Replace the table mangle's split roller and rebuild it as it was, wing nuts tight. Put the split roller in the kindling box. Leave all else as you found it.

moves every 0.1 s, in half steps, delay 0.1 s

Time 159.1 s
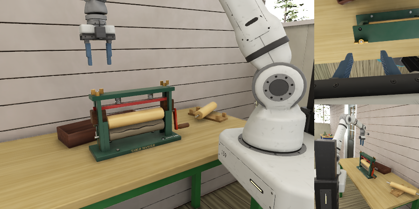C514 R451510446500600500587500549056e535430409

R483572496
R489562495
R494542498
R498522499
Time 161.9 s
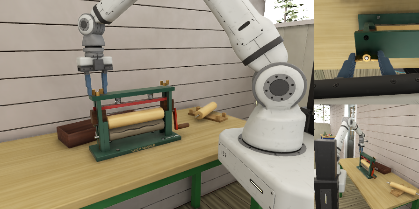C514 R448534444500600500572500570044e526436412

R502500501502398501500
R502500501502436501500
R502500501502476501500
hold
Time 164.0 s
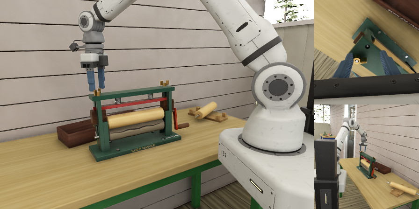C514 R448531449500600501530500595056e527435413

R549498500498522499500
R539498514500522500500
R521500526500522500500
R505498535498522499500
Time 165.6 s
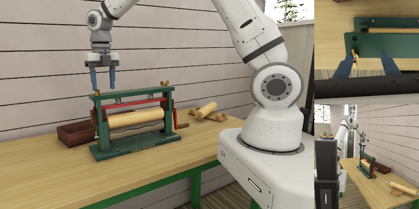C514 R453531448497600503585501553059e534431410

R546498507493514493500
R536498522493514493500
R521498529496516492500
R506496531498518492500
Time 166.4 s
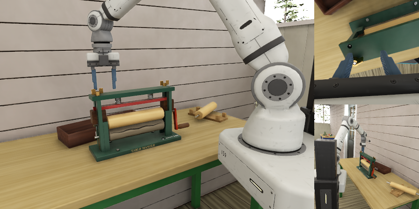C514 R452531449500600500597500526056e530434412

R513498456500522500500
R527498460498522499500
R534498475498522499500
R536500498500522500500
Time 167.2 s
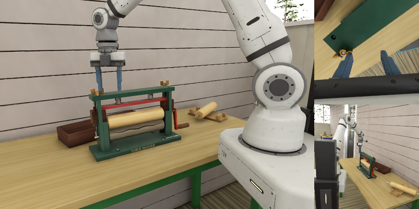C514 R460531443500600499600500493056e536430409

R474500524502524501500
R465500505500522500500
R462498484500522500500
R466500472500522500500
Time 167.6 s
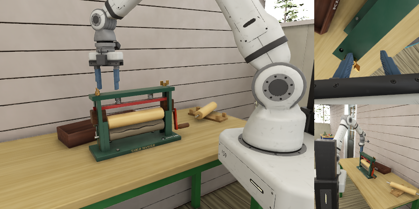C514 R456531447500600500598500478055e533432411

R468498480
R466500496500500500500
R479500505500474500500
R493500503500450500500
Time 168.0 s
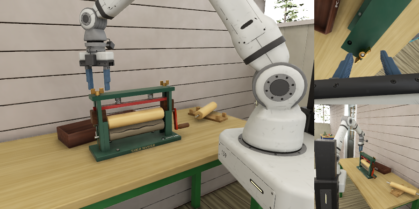C514 R449530444500600500595500470056e528435411

R501498498502438501500
R500502500502438501500
R500512500500448500500
R502522501500460500500
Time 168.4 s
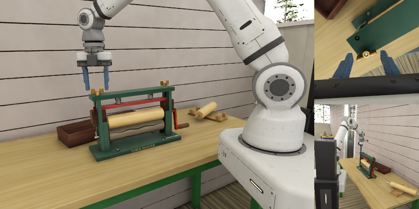C514 R448531444500600500599500510056e527435411

R500518500500478500500
R500506500500492500500
hold
hold
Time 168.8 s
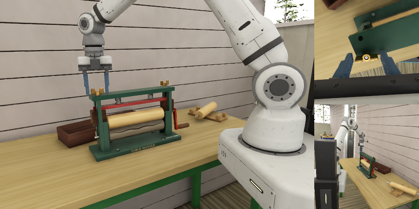C514 R448534444500600500596500529056e526436411

R500500500500490500500
R500500500500480500478
R500500500500484500500
hold
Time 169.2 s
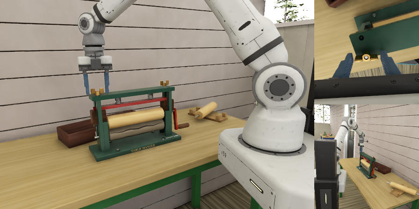C514 R448534444500600500593500537054e526436411

hold
R502498501
hold
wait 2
R502498501500456500500
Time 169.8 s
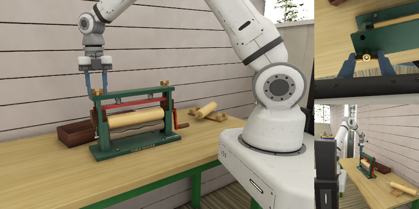C514 R448534444500600500592500538044e526436411

R502498501500410500500
R502498501500392500500
R502498501500400500500
R502494501500436500500
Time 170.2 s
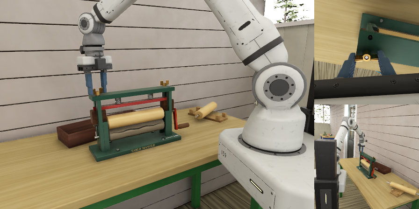C514 R448534444500600500561500579044e526436411

R500490500
R500488500500496500500
hold
hold
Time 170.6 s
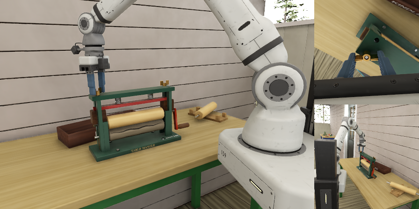C514 R448534444500600500537500593044e526436411

R500494500
R500498500
hold
hold
R500498500500500500512
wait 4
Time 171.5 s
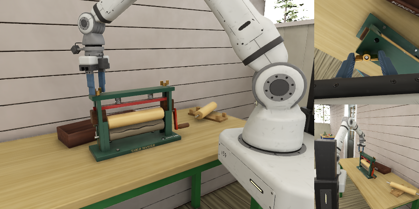C514 R448533444500600500537500593053e526436411

hold
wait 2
R488494504
R476488510
R475486519
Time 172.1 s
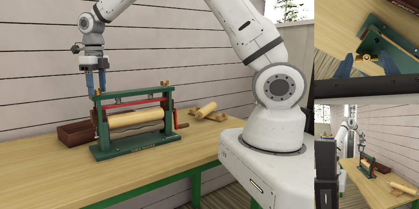C514 R447533444500600500537500593056e526436412

R484486528
R501490534
R517496531502502501500
R527500506500516500500
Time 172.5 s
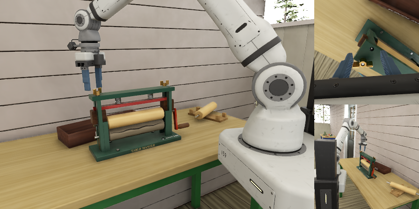C514 R444530451500600500537500593056e524438415

R529498479500530500500
R534498468500536500500
R542500471500538500500
R547498481498538499500
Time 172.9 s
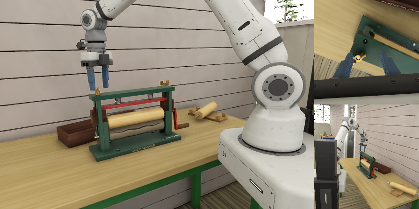C514 R449530448500600500553500585056e528435412

R541498497498536499500
R531500512500536500500
R524500519500538500500
R511498527498538499500
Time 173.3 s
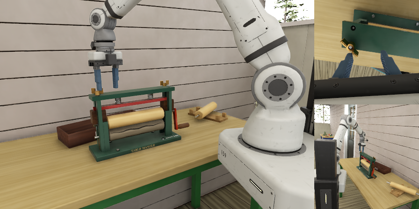C514 R458530447500600500576500565056e535431411

R494498530498538499500
R481500524501538498500
R475500512501538498500
R473500494500536500500
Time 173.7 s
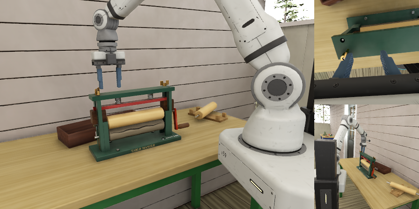C514 R457530452500600500591500541056e532433413

R473500479499536502500
R479500466502538501500
R483500457500536500500
R479498466500522500500
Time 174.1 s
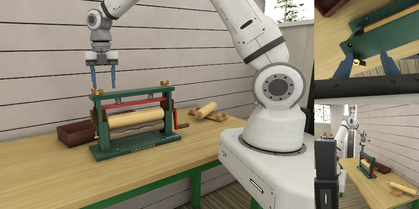C514 R452530447501600501599499514055e530433411

R471500485499504502500
R480502498499474502500
R493500500500450500500
R501498498500438500500
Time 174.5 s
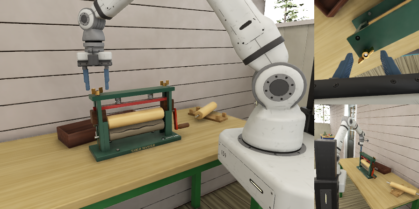C514 R448530444500600500599500515056e528435411

R500502500500438500500
R502512501500446500500
R502520501500460500500
R500516500500478500500
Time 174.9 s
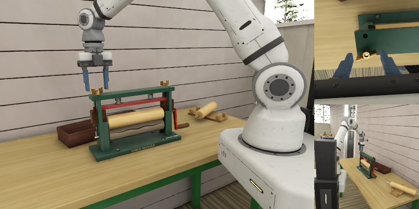C514 R448532444500600500581500558056e527435411

hold
R500500500
hold
R500500500500498500500
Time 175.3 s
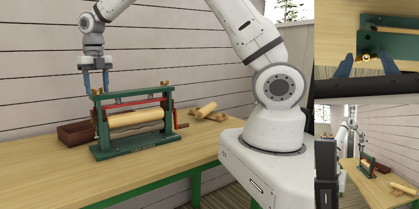C514 R448533444500600500577500563056e526436411

R500500500500482500500
R500498500500470500500
R500498500500476500500
hold
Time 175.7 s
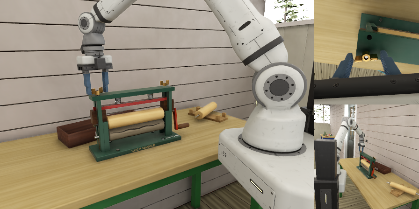C514 R448533444500600500568500573056e526436411

hold
R500500500500500500478
hold
hold
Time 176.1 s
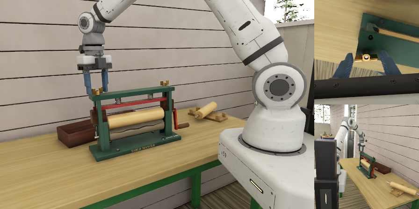C514 R448533444500600500566500575053e526436411

hold
hold
hold
R500500500502456501500
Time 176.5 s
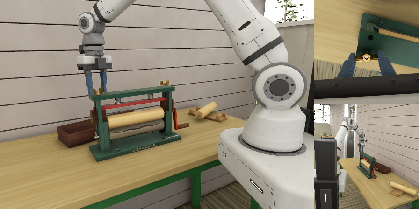C514 R448533444500600500566500575044e526436411

R500500500502412501500
R502500501500394500500
R502498501500400500500
R500494500500436500500
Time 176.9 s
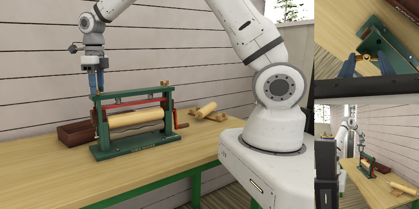C514 R448533444500600500503500600044e526436411

R500490500500476500500
hold
hold
hold
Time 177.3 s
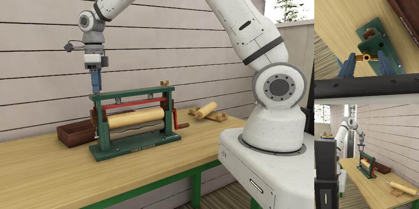C514 R448532444500600499493501600044e527435411

R501486498
R501474496
R495470475
R490478452
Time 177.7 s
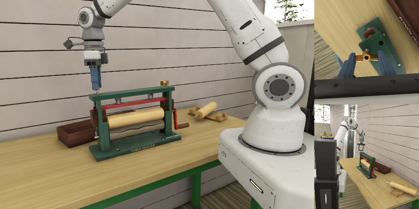C514 R447528442500600499493501600044e528434410

R482500424
R479528410
R480558413
R482578427
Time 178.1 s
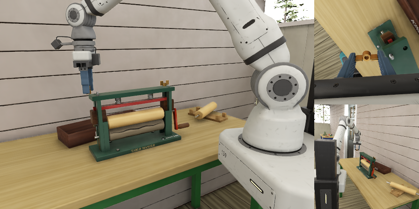C514 R444531427500600500493500600044e527434405

R485592444
R487598455
R490604464
R495606472
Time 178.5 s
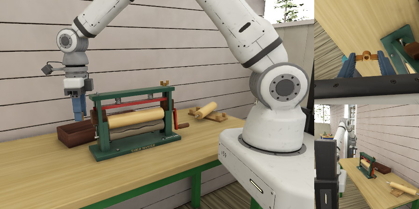C514 R440554414500600500493500600044e516441401

R495608479
R497608486
R497608491
R497602493
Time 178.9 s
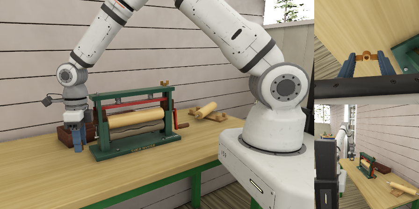C514 R440575411500600500493500600044e507449401

R499586497
R500566500
R500544500
R500526500
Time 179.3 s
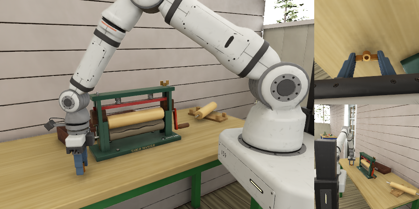C514 R440592411500600499493501600044e498459402

R500510500
hold
hold
R502504501500500500512
hold
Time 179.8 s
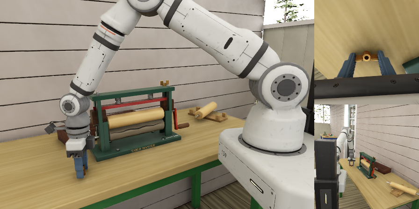C514 R439594411500600500493500600044e497461402

hold
hold
R501500498
hold
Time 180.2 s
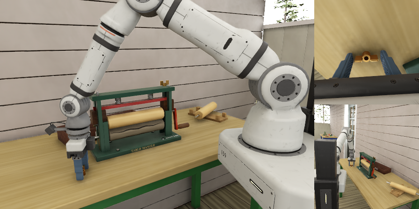C514 R440594411500600499493501600056e497462402

hold
hold
R500484500
R500464500
R503434502
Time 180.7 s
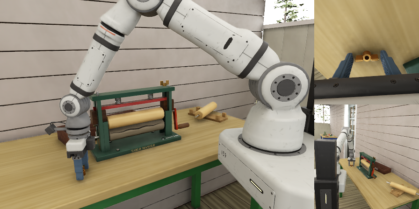C514 R440593410500600500493500600056e497461402

R504410505
R509396511500504500500
R515392517501508498500
R524394526501510498500
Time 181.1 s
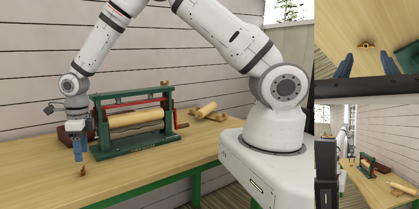C514 R441573412500600500495500600056e509447401

R531396533500512500500
R538402543500516500500
R544408549500520500500
R549418556498524499500
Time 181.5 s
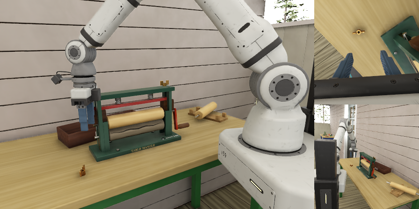C514 R448551420500600500505500600056e524436403

R553424561498526499500
R558432567501526498500
R562438572501528498500
R566446574501530498500
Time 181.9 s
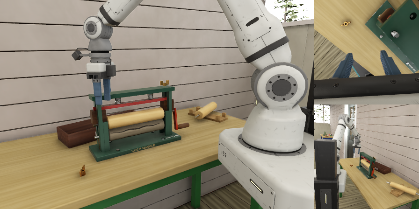C514 R458537431500600500522500598056e534430405

R568452578500532500500
R569460579500532500500
R570466582501532498500
R572472583501532498500
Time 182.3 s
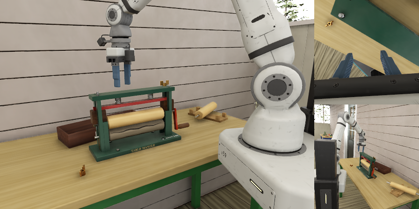C514 R472526448499600500544501590056e546425408

R572478583501534498500
R573484584500534500500
R573488584500534500500
R575496585501534498500
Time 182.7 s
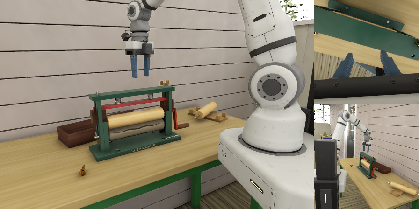C514 R490521468499600499567501574056e555424412

R573502584501534498500
R568512581501532498500
R561520573501530498500
R543524551501520498500
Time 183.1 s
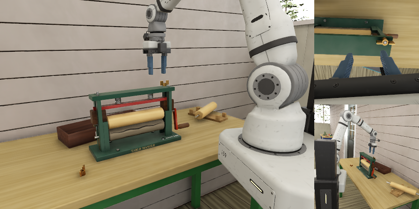C514 R504522483500600500581500558056e557424417

R522524527500510500500
R508514510500504500500
hold
R500500500
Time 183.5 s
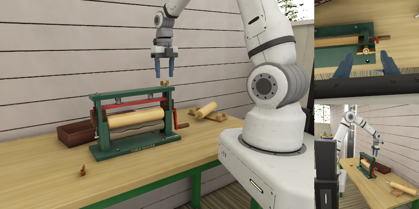C514 R510526491500600499587500549056e557426421

hold
R500502500
R500508500500502500500
R499516497
R499526497
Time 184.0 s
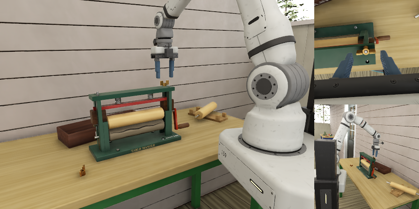C514 R510527491500600500587500549056e557426422

R498534499
R499530502
R500522500
R501512498
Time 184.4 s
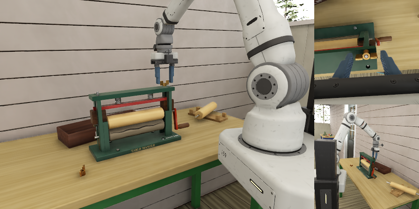C514 R510534491500600499587500549056e555427424

hold
hold
R499498502500500500478
hold
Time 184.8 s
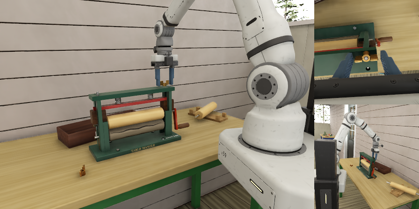C514 R510535490500600500587500549056e555428424

R500500500
hold
hold
hold
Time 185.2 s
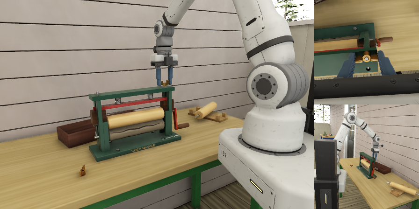C514 R510535490500600499587500549044e555428424

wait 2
R502500501501456498500
R502500501503412499500
R502500501503392499500
R502500501503398499500
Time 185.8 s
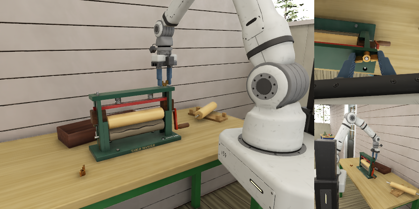C514 R510535490500600499569501573044e555428424

R502500501503436499500
R502500501502476501500
hold
hold
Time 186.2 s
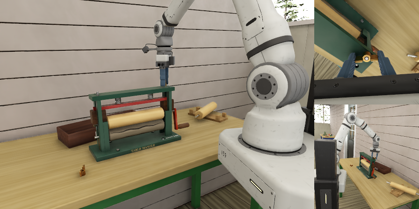C514 R510535490500600499527501596044e555428424

R502500501502500501512
hold
hold
hold
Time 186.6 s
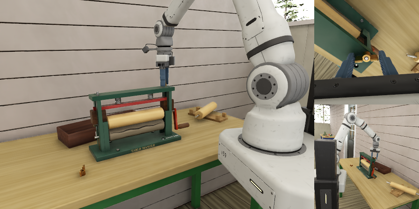C514 R510535490500600499526501596056e555428424

R500498500
hold
hold
hold
R486494503
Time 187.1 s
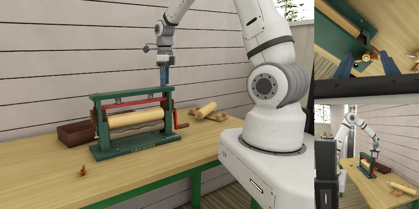C514 R510534490500600500527500596056e555427424

R474488506
R471486514
R479486524
R499490533
